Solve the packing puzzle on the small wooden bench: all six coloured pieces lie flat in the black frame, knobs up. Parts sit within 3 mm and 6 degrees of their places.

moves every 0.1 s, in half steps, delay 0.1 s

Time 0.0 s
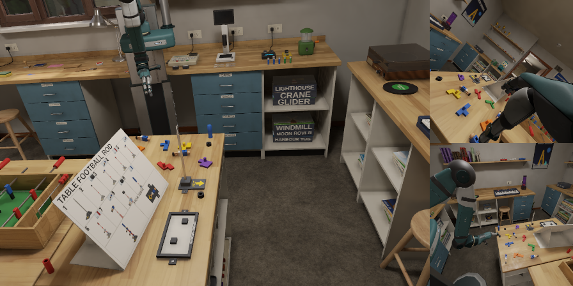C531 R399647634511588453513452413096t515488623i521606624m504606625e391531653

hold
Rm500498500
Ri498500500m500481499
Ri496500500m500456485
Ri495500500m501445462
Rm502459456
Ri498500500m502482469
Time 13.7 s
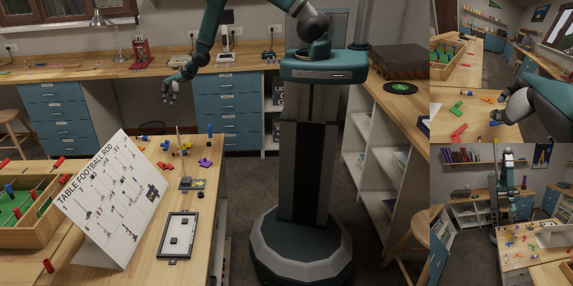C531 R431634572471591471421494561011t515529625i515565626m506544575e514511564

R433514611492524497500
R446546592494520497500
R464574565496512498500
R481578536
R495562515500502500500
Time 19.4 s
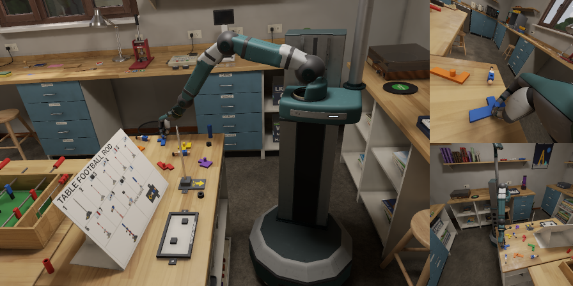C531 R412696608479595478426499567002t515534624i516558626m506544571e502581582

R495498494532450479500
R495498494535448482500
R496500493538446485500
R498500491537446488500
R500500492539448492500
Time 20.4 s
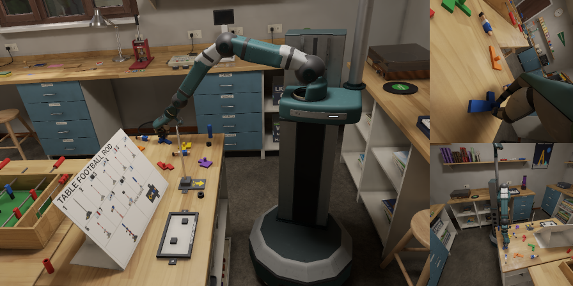C531 R412696607497595531400500491002t515534624i516558626m506544570e501582578

R498478504480524499500
R500478506473534500500
R498484504482524500500
hold
hold
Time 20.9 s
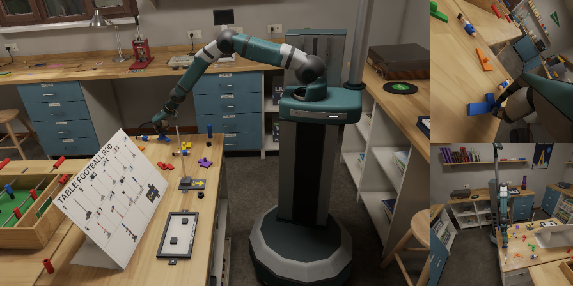C531 R412691607501599517400500509002t515534624i516558626m506544570e502579579

hold
R499480493
R498458480500498500500
R494436454500494500500
R492422429500488500500
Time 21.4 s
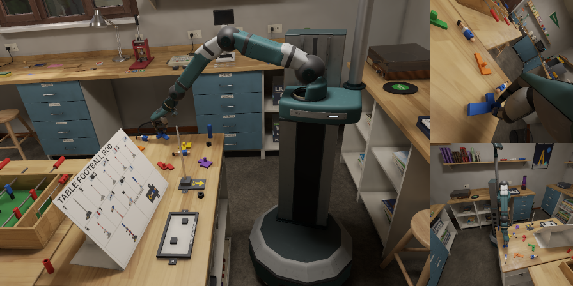C531 R411686604501599517400499508002t515534624i516558626m506544570e503576578

R488414412500486500500
R487414404499484499500
R487414402499484499500
R485414400499484499500
R488418397499484499500
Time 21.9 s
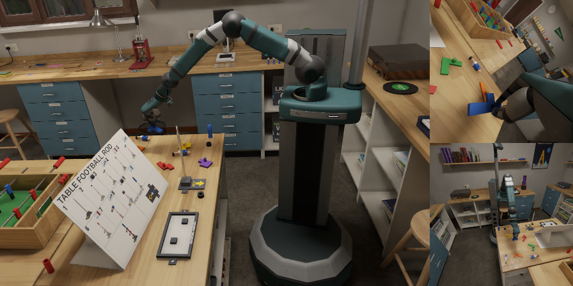C531 R408663581499599517400500495002t515534624i516558626m506544570e508561567

R491422392500484500500
R503440384500482500500
R512458376499482499500
R519478372499480499500
R525492370497480500500
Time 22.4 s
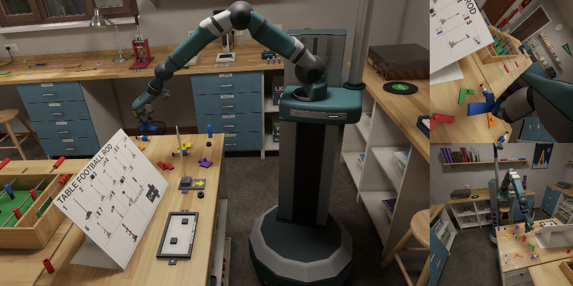C531 R408647552496599516402500479002t515534624i516558626m506544570e513552555

R529498368497480500500
R531500367497480500500
R532504369499480499500
R535512372499480499500
R539526376497480500500
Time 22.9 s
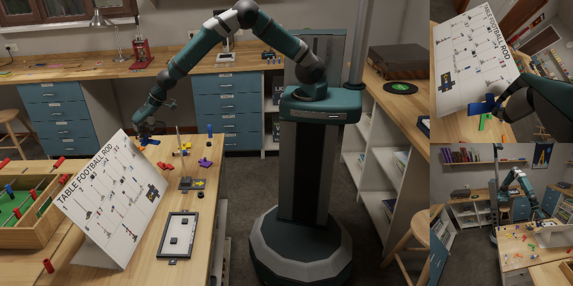C531 R415648519494599514408500461002t515534624i516558626m506544570e517549542

R546540381497480500500
R551558392499482499500
R555572402497484500500
R557580408497484500500
R557580408497484500500
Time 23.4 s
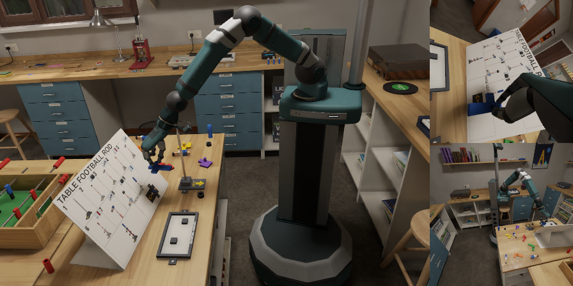C531 R428662491492599511416499446002t515534624i516558626m506544570e517552530

R557580408499484499500
R557578411499484499500
R554576419499484499500
R545570430497486500500
R531556451
